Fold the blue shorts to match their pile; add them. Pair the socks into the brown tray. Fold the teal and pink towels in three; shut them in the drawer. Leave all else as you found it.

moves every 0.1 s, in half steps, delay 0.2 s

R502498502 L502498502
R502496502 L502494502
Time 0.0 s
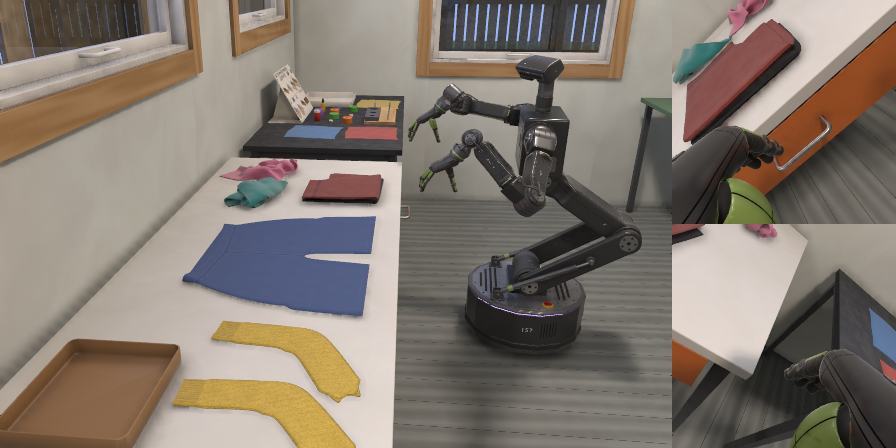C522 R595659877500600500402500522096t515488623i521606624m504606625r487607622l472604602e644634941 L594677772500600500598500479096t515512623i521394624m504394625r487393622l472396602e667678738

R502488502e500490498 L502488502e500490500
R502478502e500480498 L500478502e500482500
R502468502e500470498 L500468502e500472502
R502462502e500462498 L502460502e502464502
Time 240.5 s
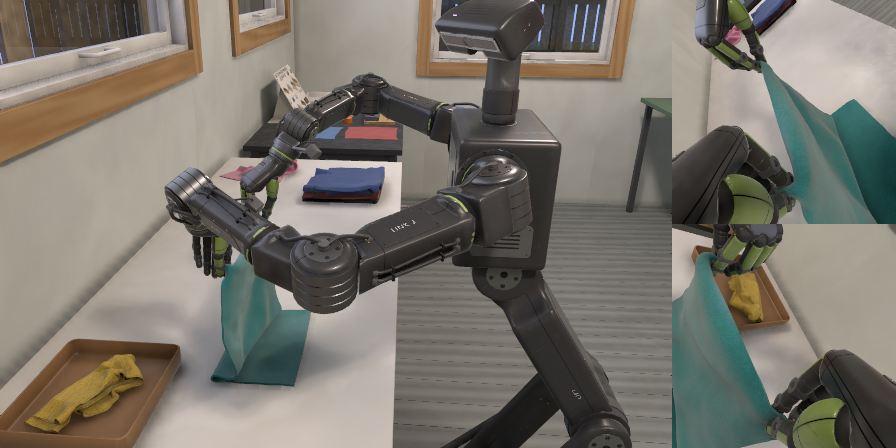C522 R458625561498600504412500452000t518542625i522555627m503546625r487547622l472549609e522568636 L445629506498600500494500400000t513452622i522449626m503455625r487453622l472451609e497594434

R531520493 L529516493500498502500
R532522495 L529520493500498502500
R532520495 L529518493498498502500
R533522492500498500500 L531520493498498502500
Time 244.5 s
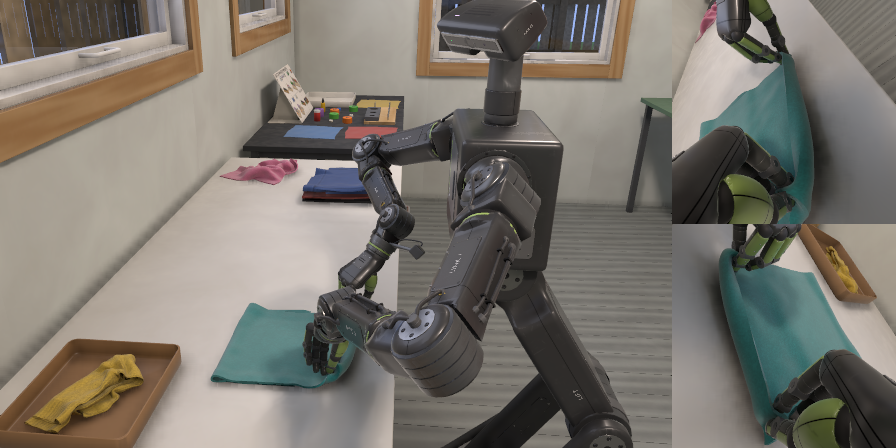C522 R513676548498600504415500447000t518542625i522555627m503546625r487547622l472549609e524607634 L496676494486599499507500400000t513452622i522449626m503455625r487453622l472451609e530605405

R508496500 L518496498
R508496500 L516496496
R508496500 L516496498
R506498501
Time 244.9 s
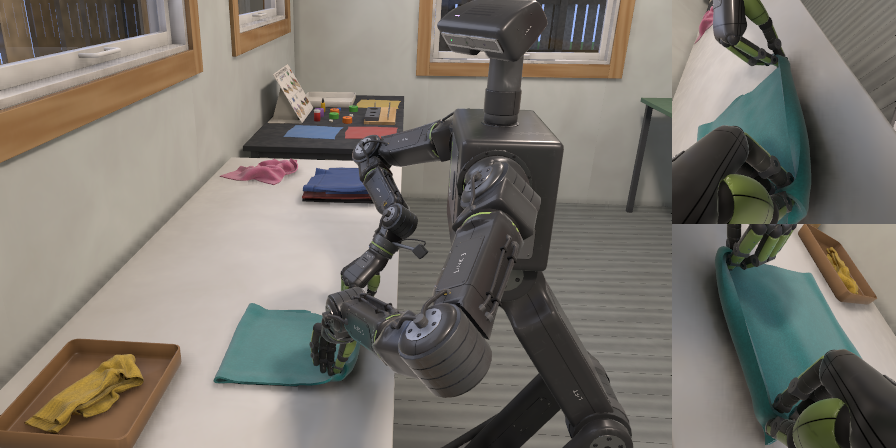C522 R514675548498600504415500447000t518542625i522555627m503546625r487547622l472549609e525608634 L499676493486599499507500400000t513452622i522449626m503455625r487453622l472451609e532604404

hold
hold
hold
Rt502531483i497479490m502494496r500502500l499503500 L504498499t505475486i497518492m502505496r500498500l499498501
R504498501t499510494i499496497m501508501r499510501l497512501 L506496499t503496497i499499499m501492500r500489501l497489502
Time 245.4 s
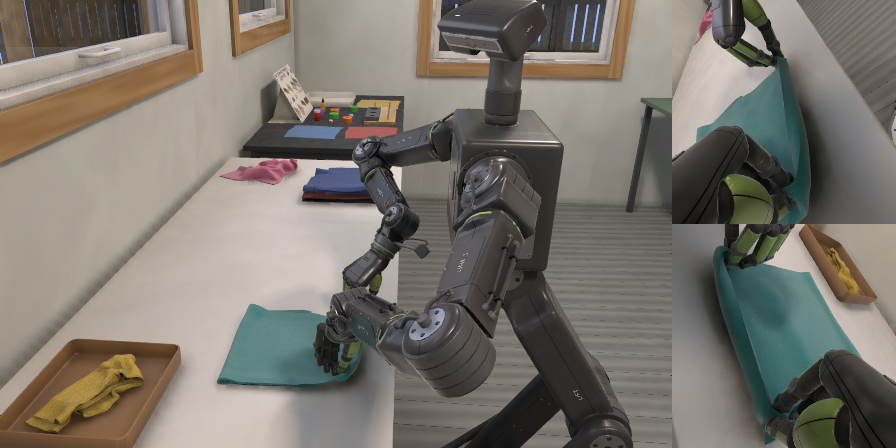C522 R515675548498600504415500447000t518542625i522555627m503546625r487547622l472549609e525608633 L501675493486599499508500400000t513452622i522449626m503455625r487453622l472451609e533603404

R506496501t497484500i499514500m501524502r499522501l498523501 L508496498t502521502i500483500m500476501r499478502l499478502
R506496501t496474501i499520499m500529502r499526501l501524500 L508498498t502527503i501477500m499469503r500473500l501477500
R506498501t497472501i498520498m501522499r501516499 L506498499t500533503i499482500m500479501
Rt499485500i499510499r501509499l502509499e495496497 L506496499t499517500i499488499m501490499r501492498l502492499
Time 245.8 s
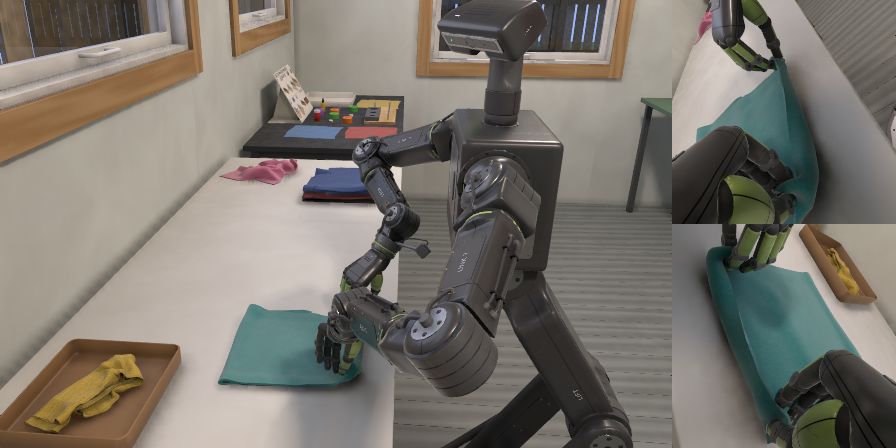C522 R515675548498600504415500447011t516536624i522563626m503562626r486563623l470566611e525609633 L502675493486599499507500400006t515461623i522439626m503439626r486436624l470434611e534603403

R506498501t500496500m501502499r501504499l501504499 L506496499i498495499r501498499l501495499
L506498499t500501500
R506496501 L506498499r500499500
R505496503500498502500 L505496497
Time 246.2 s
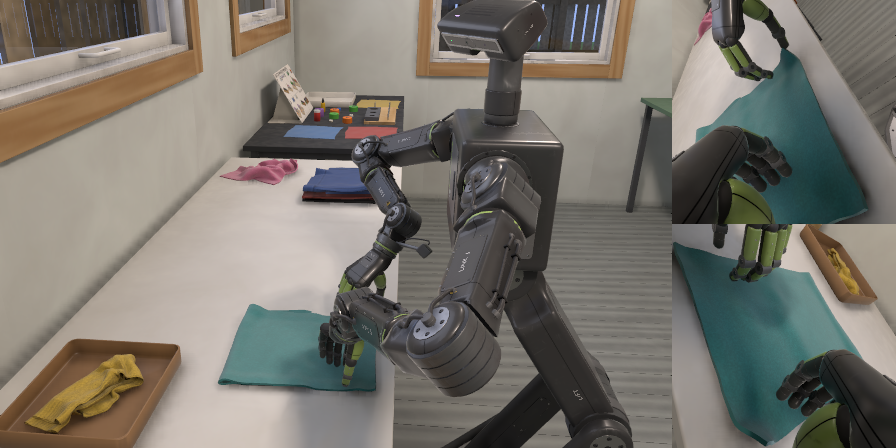C522 R516675548498600504415500447046t515516625i521577625m504577625r487577622l472579609e524608633 L503675492486599499507500400045t515484624i521423625m504423626r488423622l472422610e534602403

R504488509500492502500 L506486492
R502480518500484500500 L508476488
R503476522500482500500 L509472486
R503476524500482500500 L509472486
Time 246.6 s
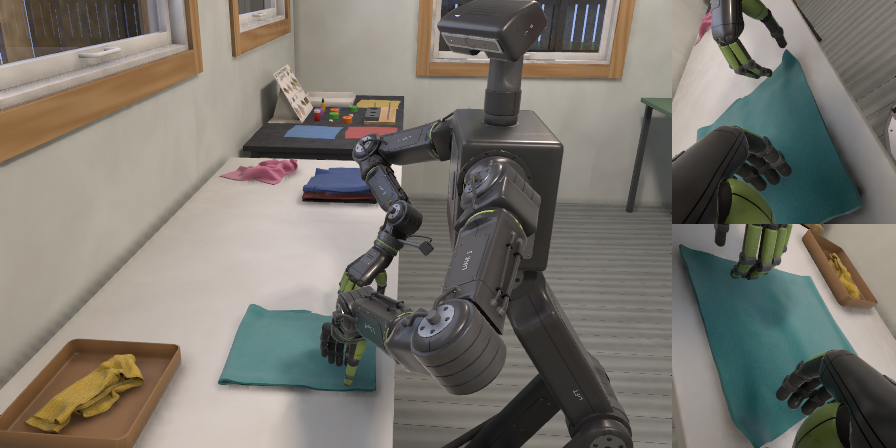C522 R517673549497600504418500443046t515516625i521577625m504577625r488577622l473579609e525607634 L504673491486599499508500400046t515484624i521423625m504423626r487423622l472421609e536601402

R501476522500482500500 L507472486
R497472523500482500500 L503470487500498500500
R477460534500484500500e527428537 L482460486499492496500
R455446545500488500500e533408538 L458448485501486494500
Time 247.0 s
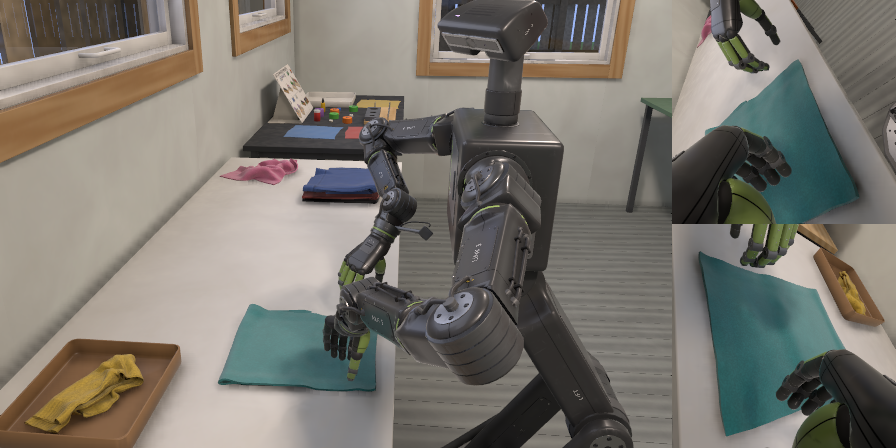C522 R517668554496600504427500432046t515516625i521577625m504577625r488577622l473579609e529598642 L505668487486599499508500400045t515484624i521423625m504423626r487423622l472421609e539596399

R444440550500490500500 L447442485501484494500
R441438548500492500500e545426529 L447442485500486492500
R441438548500492500500e549452526 L447442485500486492500
R445436547500492500500e546462520 L449438485501484494500
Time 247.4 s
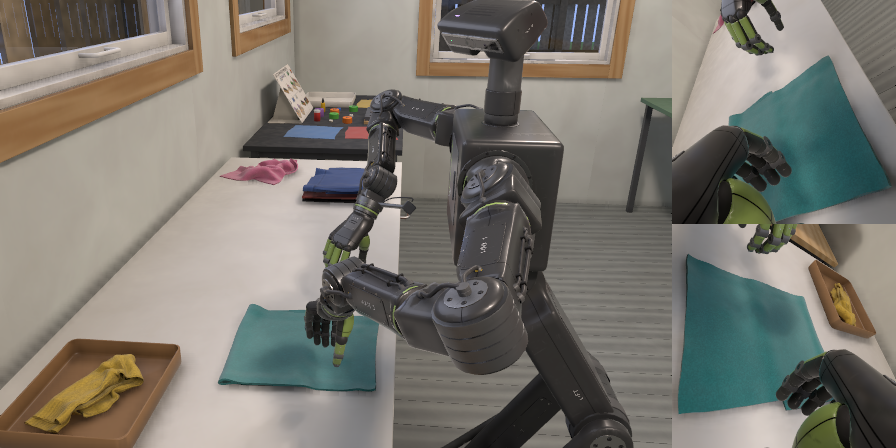C522 R507657563496600504433500426045t515516625i521577625m504577625r488577622l473579609e536581649 L496656484491600498517500402045t515483624i521423625m504423626r487423622l472421609e540591398

R452428544500494500500 L460430487502482498500
R459420538 L471422488500480498500
R463414537 L477416489500480500500
R463414537 L477414489500480500500
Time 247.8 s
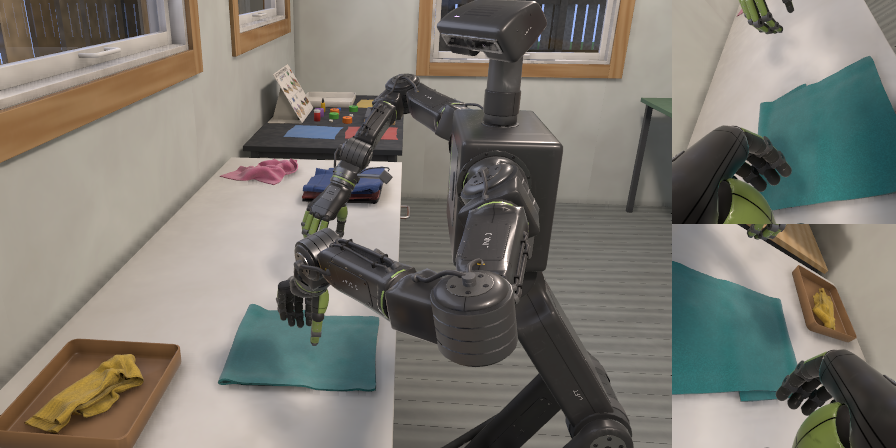C522 R494642573495600503437500423045t515516625i521577625m504577625r488577622l473579609e546571653 L486642481495600498530500404045t515483624i521423625m504423626r487423622l472421609e539589398

R463416537 L477416489498480500500
R465422535 L477420491498482500500
R480450521 L487450495500490500500
R495482505
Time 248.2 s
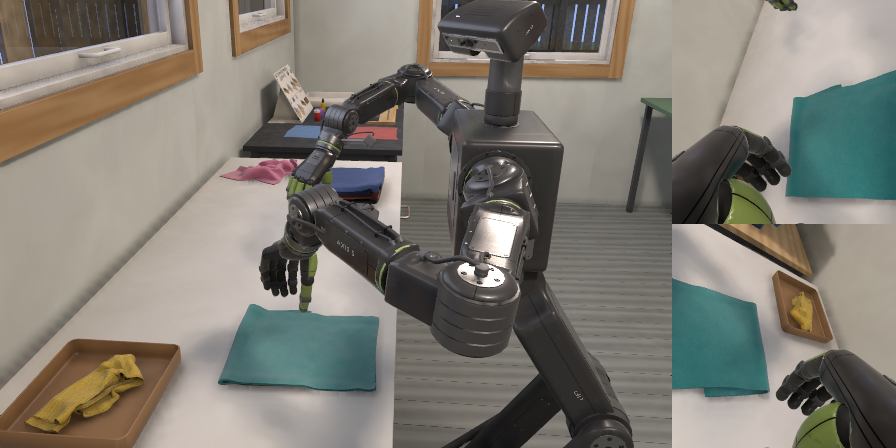C522 R486624581495600503437500423045t515516625i521577625m504577625r488577622l473579609e552564655 L481624478495600497544500410045t515483624i521423625m504423626r487423622l472421609e538586398

hold
hold
hold
hold
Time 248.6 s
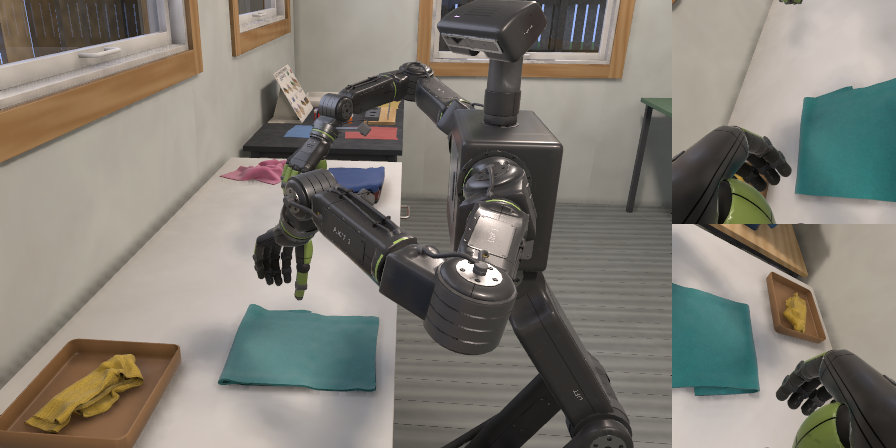C522 R483620582496600503437500423045t515516625i521577625m504577625r488577622l473579609e552563654 L480620477495600497546500411045t515483624i521423625m504423626r487423622l472421609e537585399

hold
R502500500
R502500500
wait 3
B500497500
B501492499
L503496503 B502487499
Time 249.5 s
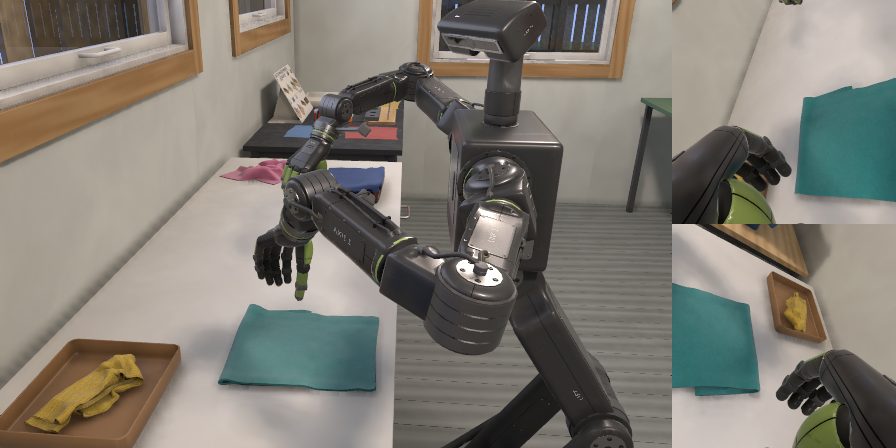C522 R484620582496600503437500423045t515516625i521577625m504577625r488577622l473579609e552563654 L480620477495600497546500411045t515483624i521423625m504423626r487423622l472421609e537585399

B503482498
B503478498
B503474497
B504470497
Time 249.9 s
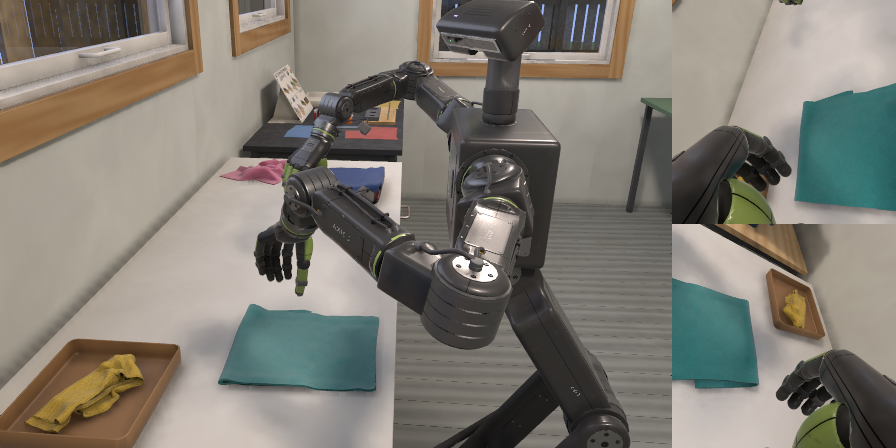C522 R484620587496600504436500423045t515516625i521577625m504577625r488577622l473579609e553563660 L480620482495600497546500411045t515483624i521423625m504423626r487423622l472421609e536585404

B505467497
B505463496
B505459495
B506455495
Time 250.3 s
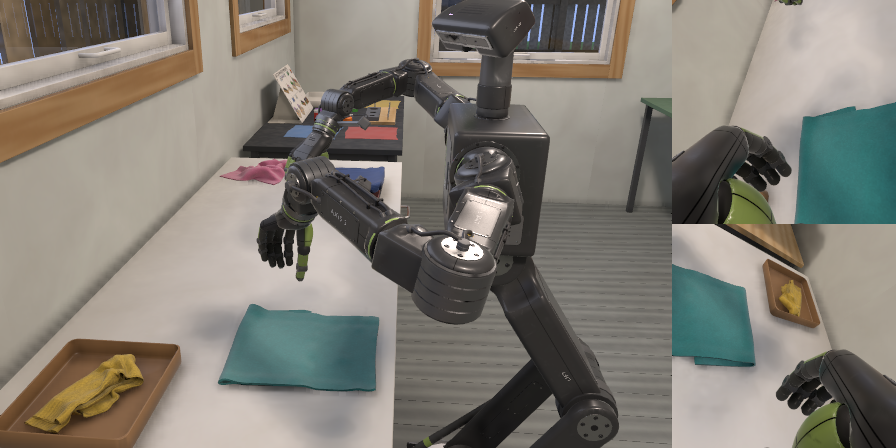C522 R484620601496600504436500423045t515516625i521577625m504577625r488577622l473579609e554563673 L479620496495600497545500411045t515483624i521423625m504423626r487423622l472421609e535585417

B506453495
B506449495
B507446495
B508444494
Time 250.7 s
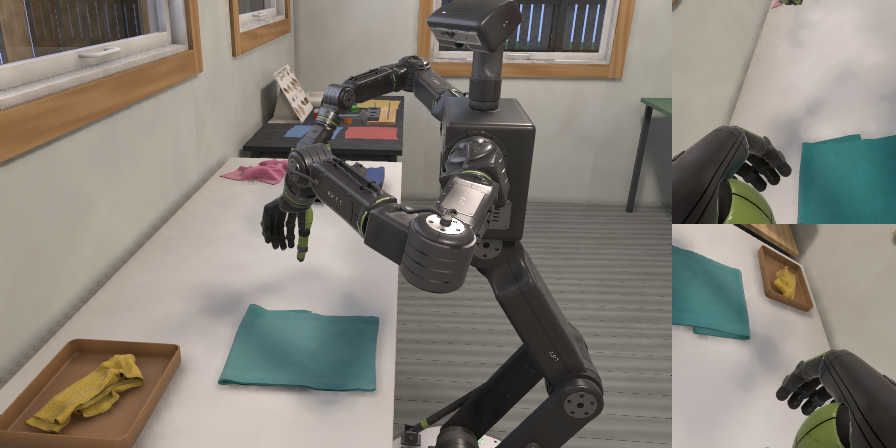C522 R485620622496600504435500424045t515516625i521577625m504577625r488577622l473579609e556563693 L479620518495600497544500410045t515483624i521423625m504423626r487423622l472421609e534585437

B508441494
B508439494
B508437494
B508435493
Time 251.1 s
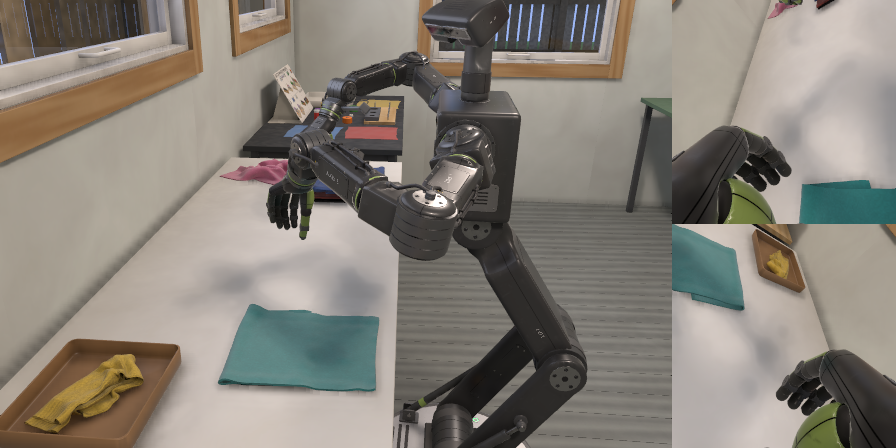C522 R487620649496600504433500426045t515516625i521577625m504577625r488577622l473579609e559563718 L478620544495600498542500409045t515483624i521423625m504423626r487423622l472421609e532585463

B508434493
B509432493
B509432493
B509431493
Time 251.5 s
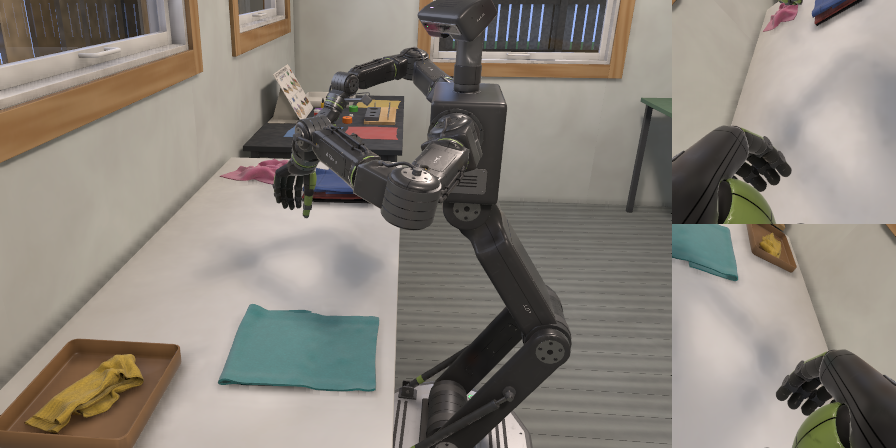C522 R490620679496600504432500427045t515516625i521577625m504577625r488577622l473579609e563563747 L479620575495600498540500408045t515483624i521423625m504423626r487423622l472421609e531585493

B509430493
B509431493
B509431492
B509431492
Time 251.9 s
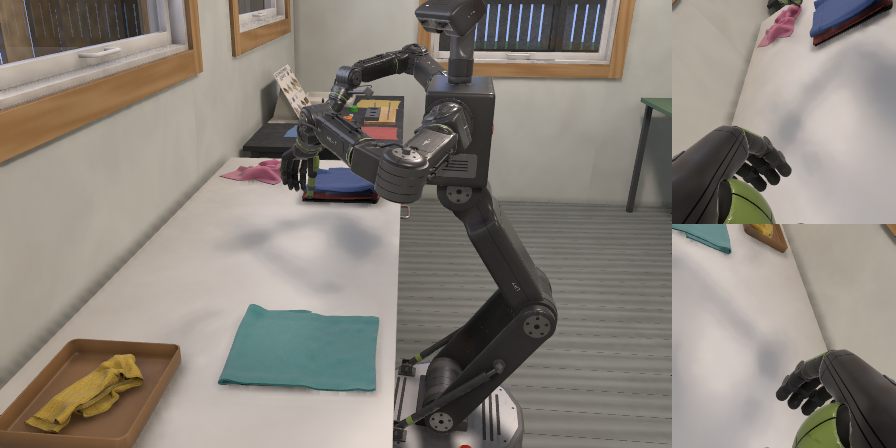C522 R493620712496600504430500428045t515516625i521577625m504577625r488577622l473579609e567563778 L480620608495600498538500408045t515483624i521423625m504423626r487423622l472421609e530585524

B508432493
B508433493
B509434493
B509435494
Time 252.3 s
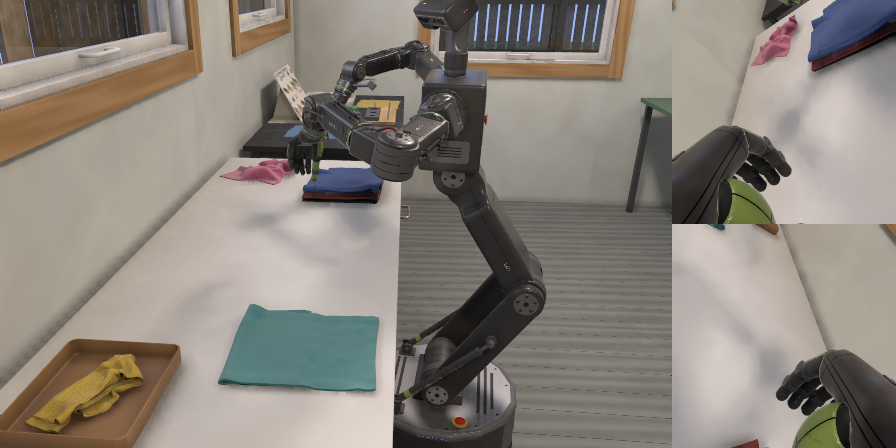C522 R497620745496600504429500430045t515516625i521577625m504577625r488577622l473579609e573563809 L482620641495600498536500407045t515483624i521423625m504423626r487423622l472421609e530585556

B508437494
B508439494
B507442494
B507444494
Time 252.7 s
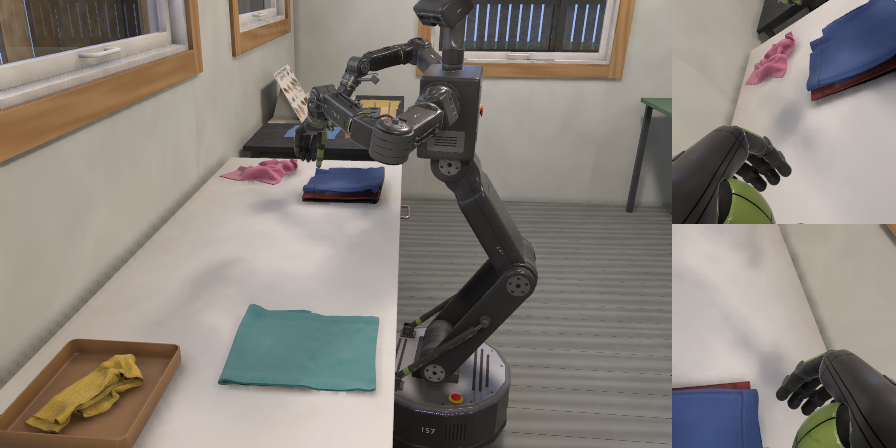C522 R502620775496600504427500431045t515516625i521577625m504577625r488577622l473579609e579563838 L485620672495600498534500406045t515483624i521423625m504423626r487423622l472421609e531585586

B507447494
B507450495
B506453495
B506457495
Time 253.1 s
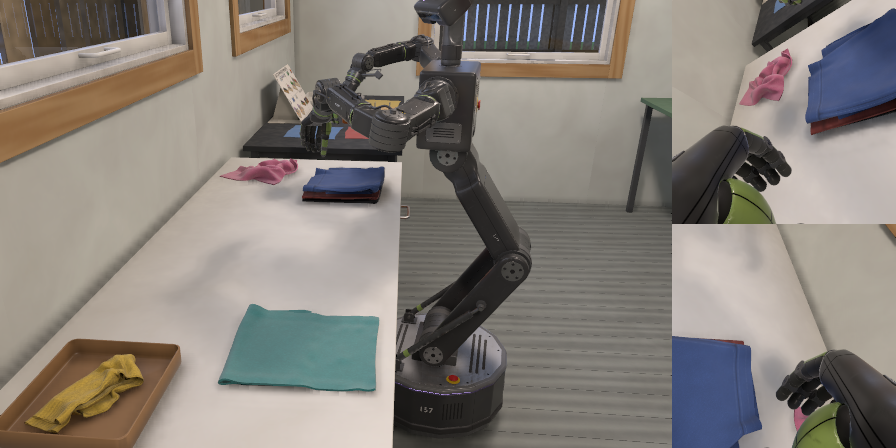C522 R507620802496600504426500433045t515516625i521577625m504577625r488577622l473579609e585563863 L488620698495600498533500405045t515483624i521423625m504423626r487423622l472421609e532585612

B505460496
B505464497
B504468497
B504471497
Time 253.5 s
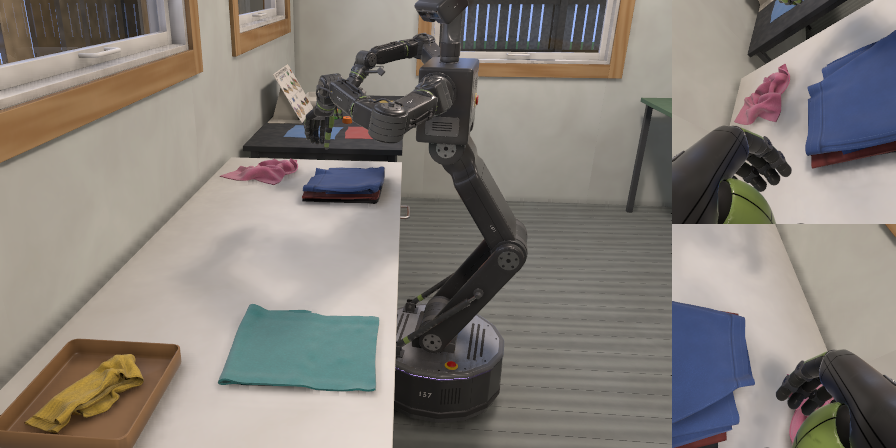C522 R510620822496600504425500434045t515516625i521577625m504577625r488577622l473579609e589563882 L490620720495600498531499405045t515483624i521423625m504423626r487423622l472421609e533585632

B503475497
B503480498
B502484498
B501488499
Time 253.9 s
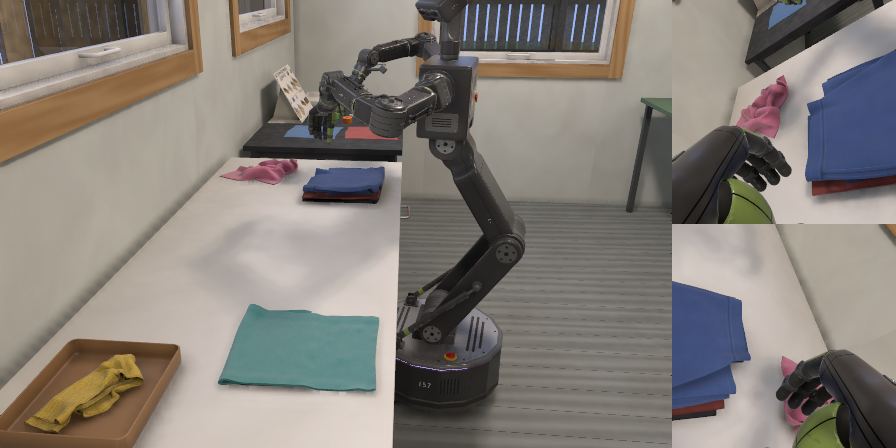C522 R513620836496600504424500434045t515516625i521577625m504577625r488577622l473579609e593563895 L492620733495600498530500405045t515483624i521423625m504423626r487423622l472421609e534585646

R501498496 B501493499
hold
hold
hold
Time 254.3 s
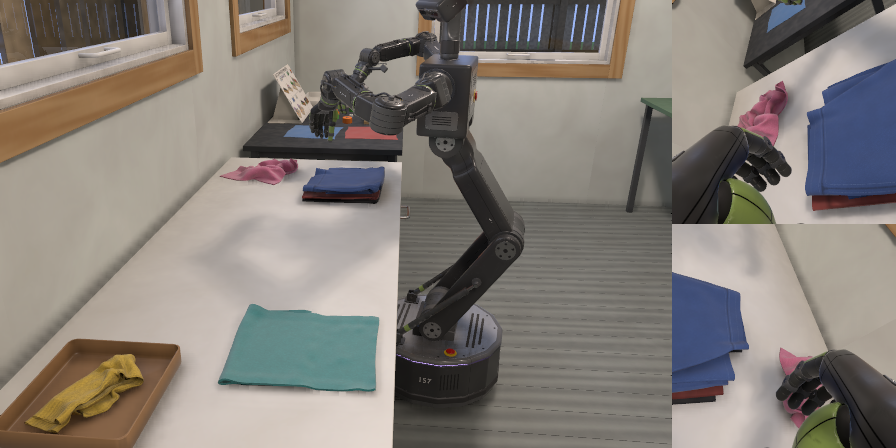C522 R514620842496600504424500435045t515516625i521577625m504577625r488577622l473579609e594563901 L492620739495600498530499405045t515483624i521423625m504423626r487423622l472421609e535585651

hold
hold
hold
R492496508500502500500t500495500i500505500m500506500r500505500l500506500 L484498520500484500500t500505500i500495500m500495500r500494500l500495500
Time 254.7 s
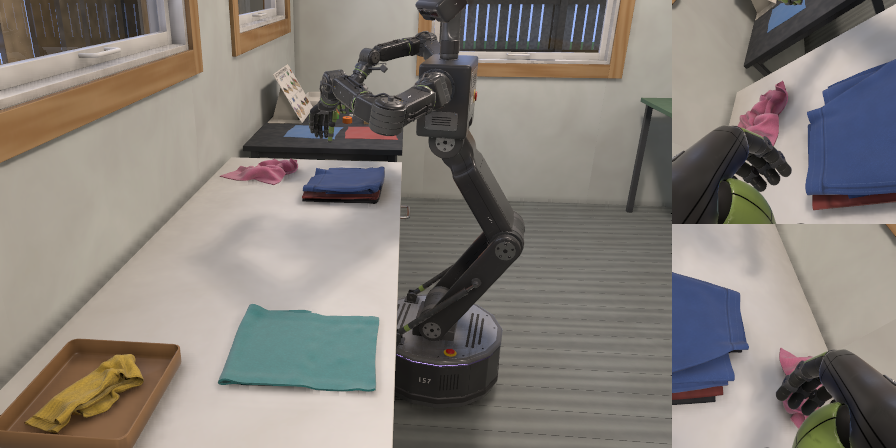C522 R514620841497600504424500435045t515516625i521577625m504577625r488577622l473579609e594563901 L492620739495600498530500405045t515483624i521423625m504423626r487423622l472421609e535585651

R478494513500506500500 L465500537500470500500
R473494516500508500500m500504500r500504500l500504500 L457502545500466500500r500496500l500496500
R473494516500506500500 L457502547500464500500
R477492516500506500500r500501500 L461500544498464502500
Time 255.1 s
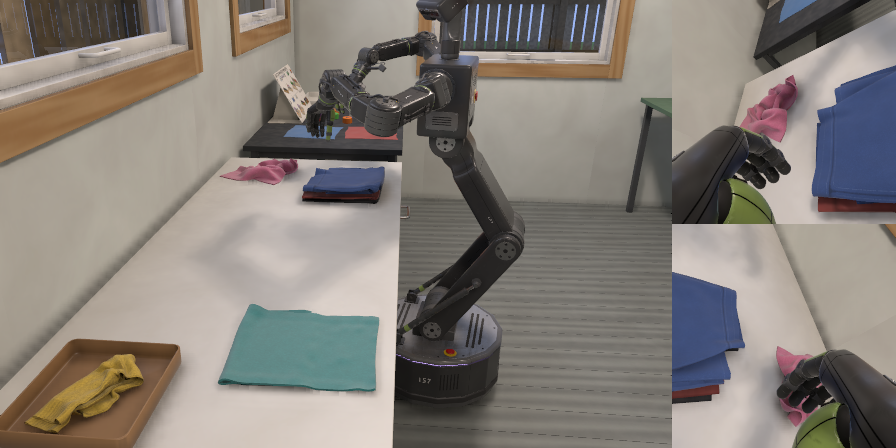C522 R512620843497600504423500436053t515513625i521581625m504581625r488581622l472584609e593563900 L488620743495600498540500409053t515487624i521419625m504419626r487418622l472417609e530587655

R477492516500508500500 L463498543498464502500
R477492517500508502500 L463500543500464502500
R477492516500506502500 L461502544500466502500
R475492516500506500500 L458500542500466502500
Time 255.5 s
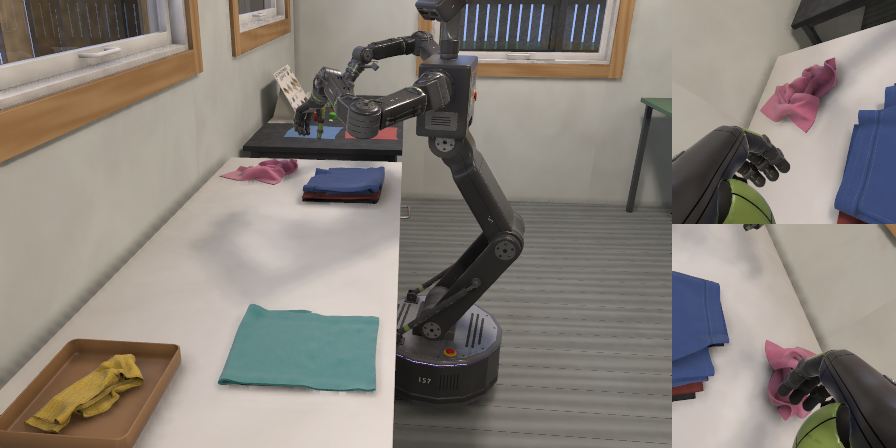C522 R505619846497600504420500441055t515512625i521582625m504582625r488583622l472585609e590562899 L479621752496600496564499423055t515488624i521418625m504418626r487417622l472415609e518591665

R475494516500506500500 L458500542500464502500
R475494516500506500500e484490493 L459500544500464502500
R476492514500508500500 L461500544498464500500
R476492514500508502500 L460500542498466500500
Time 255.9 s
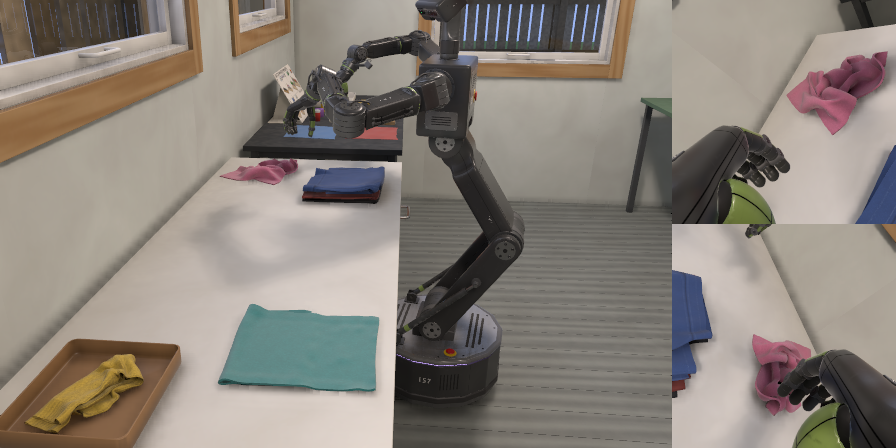C522 R499618850497600504417500445056t515511625i521582625m504582625r487583622l472585609e587562899 L469621762497600496582500443055t515488624i521418625m504418626r487417622l472415609e508593678

R475494516500506502500 L460500542500466502500e471494570
R475492516500506500500 L460500542500464502500
R474492514500506500500 L460500542500464502500
R476492514500506500500 L460500542500466502500
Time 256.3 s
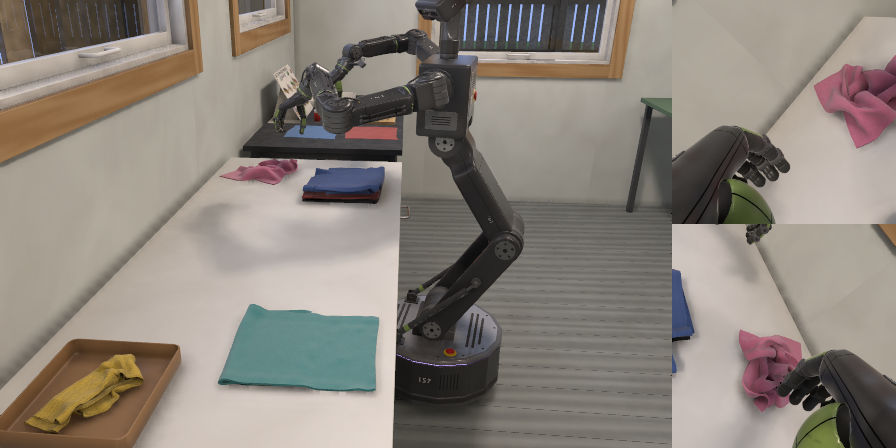C522 R493617854497600505414500449056t515511625i521582625m504582625r487583622l472585609e583560897 L460622771499600495594499467055t515488624i521418625m504418626r487417622l472415609e501593693

R478494513500506500500 L462500539500468502500
R487494507 L479500523498480502500
R496496501500502502500
L502496498
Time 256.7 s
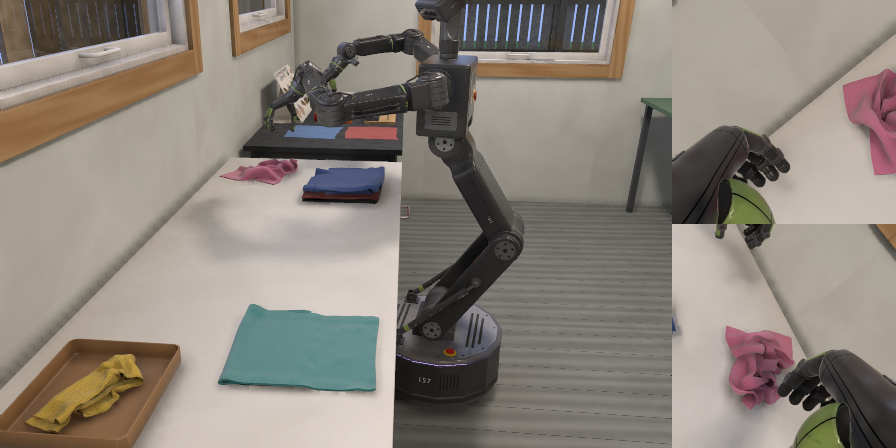C522 R488616857498600504412500453056t515511625i521582625m504582625r487583622l472585609e580560896 L450623781500600495600500493055t515488624i521418625m504418626r487417622l472415609e497592709

hold
hold
hold
R502498498
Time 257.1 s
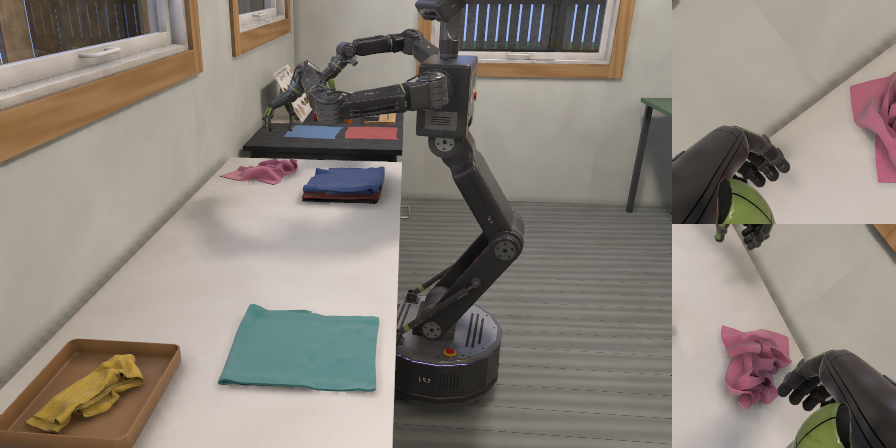C522 R487615857497600504411500454056t515511625i521582625m504582625r487583622l472585609e580560896 L449622782499600494600500496055t515488624i521418625m504418626r487417622l472415609e496592711

L502498498
L501498496
hold
R502496498 L502498498
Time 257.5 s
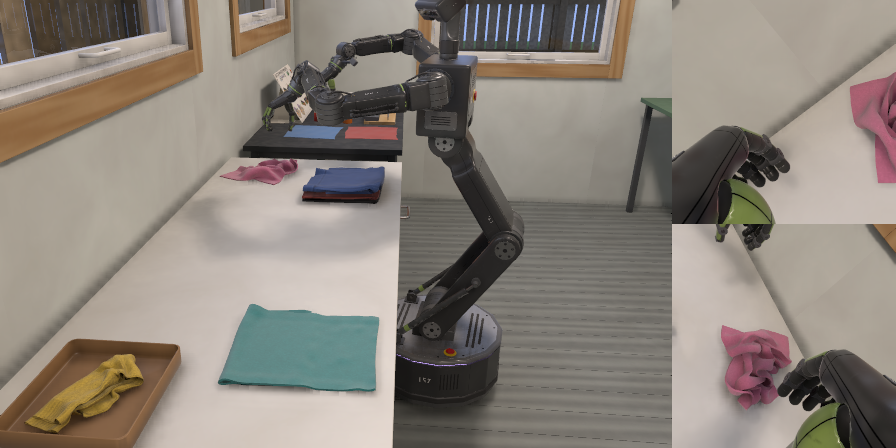C522 R487615857497600504411500454056t515511625i521582625m504582625r487583622l472585609e580560896 L449623782499600494600500495055t515488624i521418625m504418626r487417622l472415609e496592711

hold
R502502498 L502502500
R502514498e495510497 L502514498e500512502
R502528498e495526497 L502528498e500528500
R502542498e496540499 L502542498e500540500
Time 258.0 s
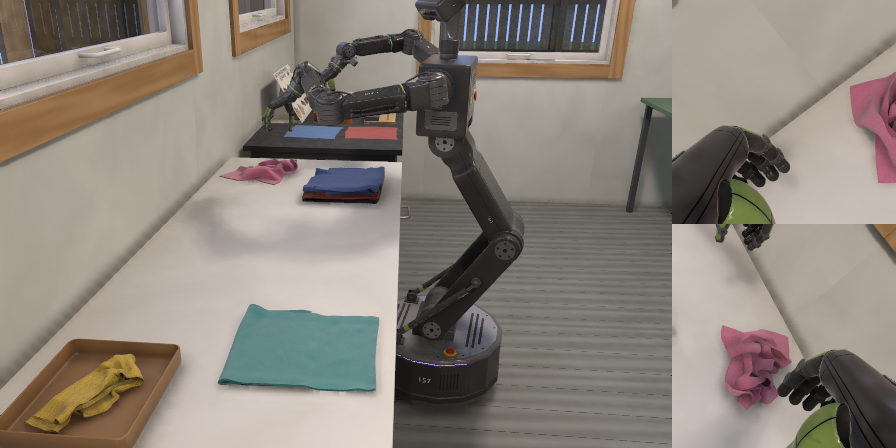C522 R487616857497600504411500454056t515511625i521582625m504582625r487583622l472585609e579560896 L449623782499600494600500495055t515488624i521418625m504418626r487417622l472415609e496592711

R502544498e496544499 L502544498e500544502
R502542498e496544499 L502542498e500544502
R502538498e496542499 L502538498e500542502
R502534498e498538498 L502536498e500538502
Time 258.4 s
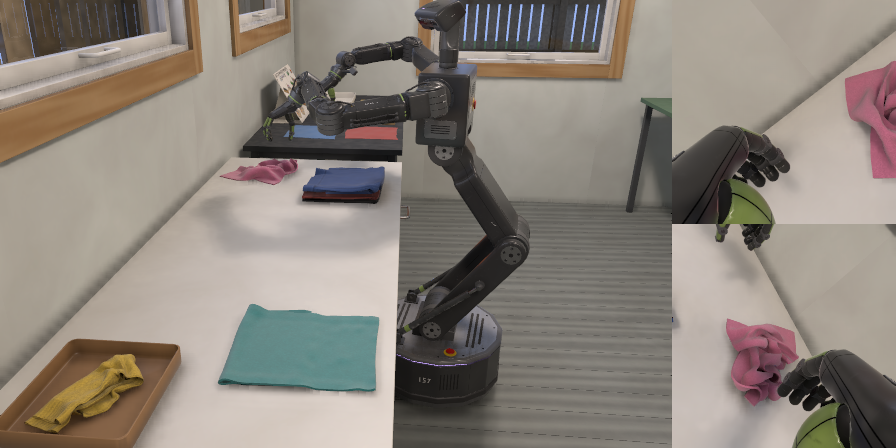C522 R487625857497600504411500454056t515511625i521582625m504582625r487583622l472585609e579567896 L449633782499600494600500495055t515488624i521418625m504418626r487417622l472415609e497599711

R502534500e498538498 L502536498e500538502
R502536498e498540498 L502536498e500538502
R502538498e498542498 L502538498e500540502
R502532498e498540498 L502532500e498538502
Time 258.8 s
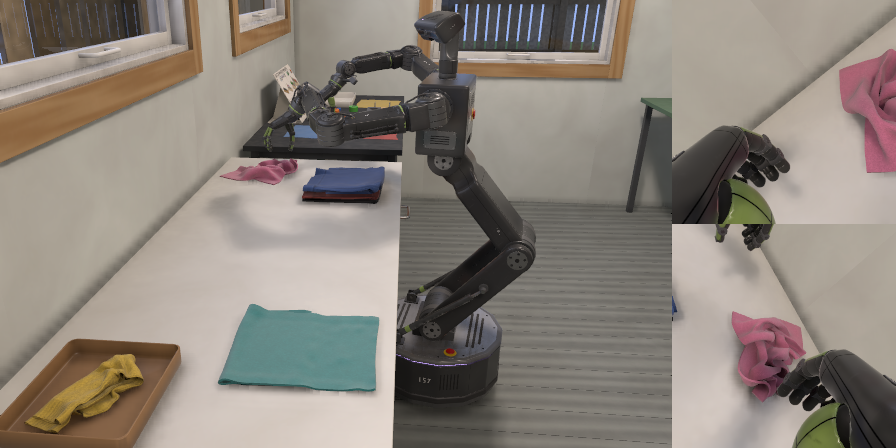C522 R487634857497600504411500454056t515511625i521582625m504582625r487583622l472585609e579576896 L449642782499600494600500495055t515488624i521418625m504418626r487417622l472415609e497608711

R502520498e498532498 L502520500e499530504
hold
L502498498
hold
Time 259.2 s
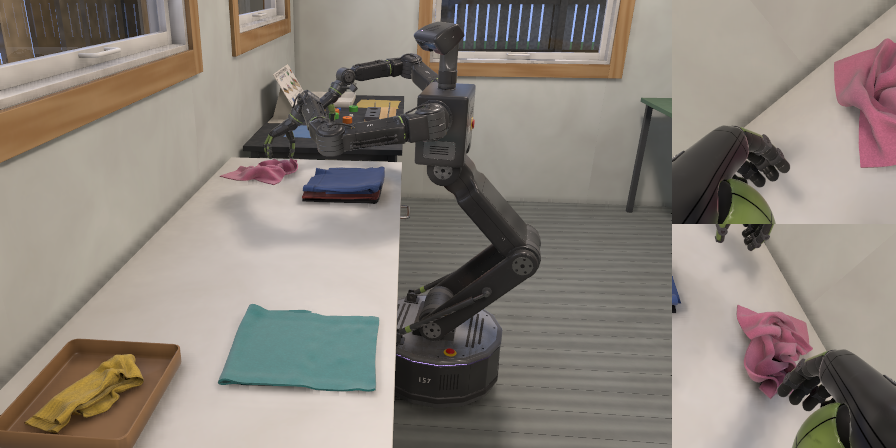C522 R487640857497600504411500454056t515511625i521582625m504582625r487583622l472585609e579584895 L449648782499600494600500495055t515488624i521418625m504418626r487417622l472415609e496616711

hold
hold
L489528525502492500500t500498500i500502500m500502500r500502500l500502500
R504498499 L477556550502484500500
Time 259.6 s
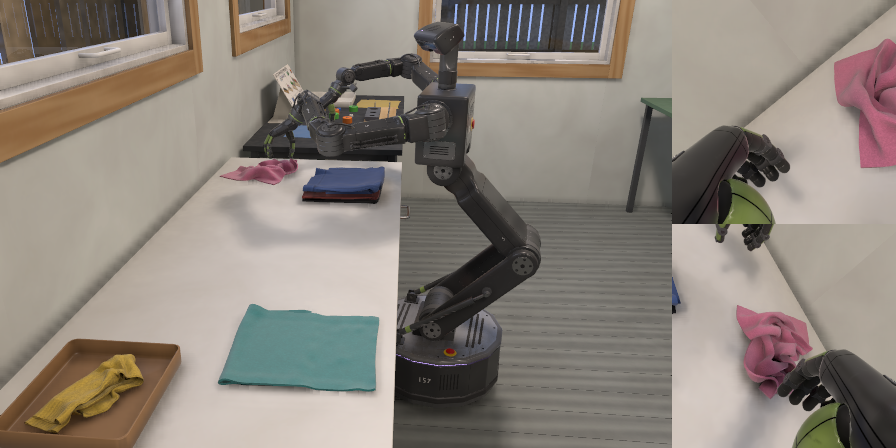C522 R487640857497600504411500454056t515511625i521582625m504582625r487583622l472585609e579584895 L449648782499600494600500495055t515488624i521418625m504418626r487417622l472415609e496616711

L471568564500482500500t500499500m500501500
L471568564500484500500
R502498498 L471568564500484502500
L474562555500484502500
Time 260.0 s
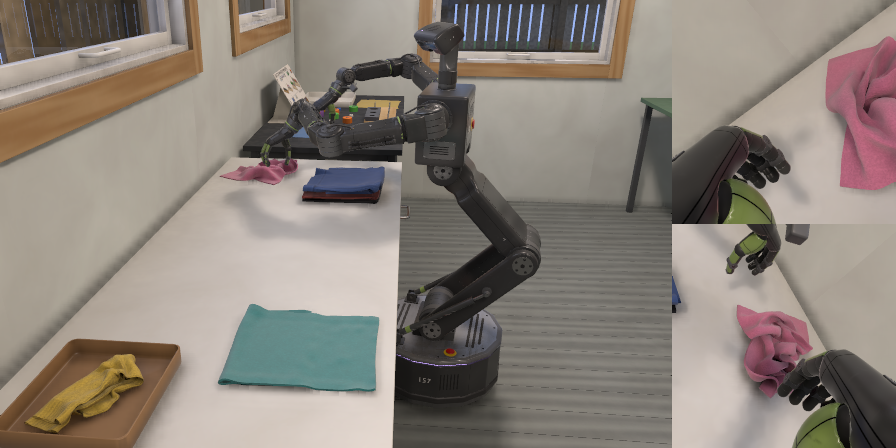C522 R487640858497600504411500454056t515511625i521582625m504582625r487583622l472585609e579584895 L444659793501600495600499506052t515487624i521420625m504420626r487419622l472417609e497620723

L485538534500490502500
hold
hold
hold
